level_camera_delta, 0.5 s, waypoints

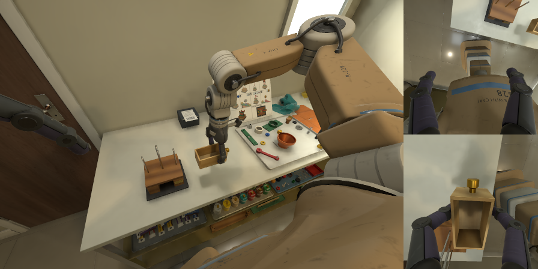R 53 421 360, 0 100 0, 34 0 -94, 51, tips 0 -34 146, 0 34 146. L -210 126 78, 0 100 0, 81 0 58, 126, tips 0 75 146, 0 -74 147. Base. Head -36 42. Camera 592, 0 67 74, 100 0 0

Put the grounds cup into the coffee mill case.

R476535440500556500485t500523494i500467490 L500500500500500500500 B500500500
